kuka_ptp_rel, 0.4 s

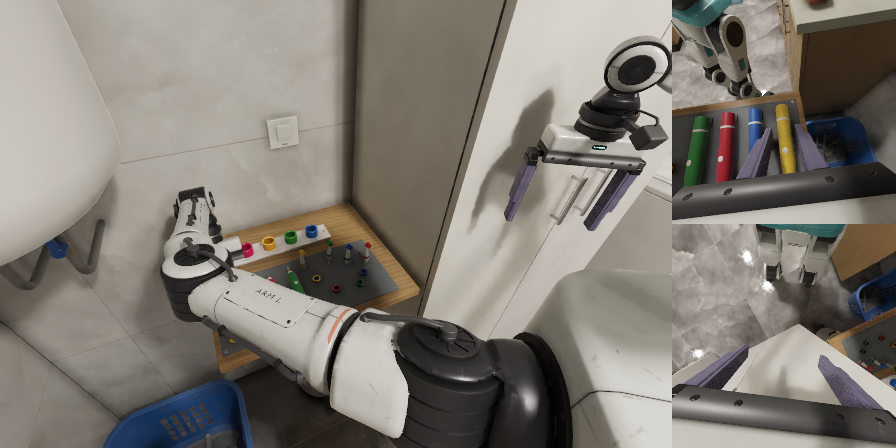R joints 122 8 -100 79 122 -91 68, 440 7 269, 0 0 -100, 0 100 0, 128. L joints 64 74 -76 43 96 -110 4, 269 624 26, -44 -32 -84, -59 81 0, 41. Torso joints 388. Base. Camera -83 301 631, 75 16 -64, 21 -98 0

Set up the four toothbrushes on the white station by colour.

L: PTP_REL {A1 -0.81, A2 -0.64, A3 -0.08, A4 -1.05, A5 0.17, A6 0.80, A7 -0.61}
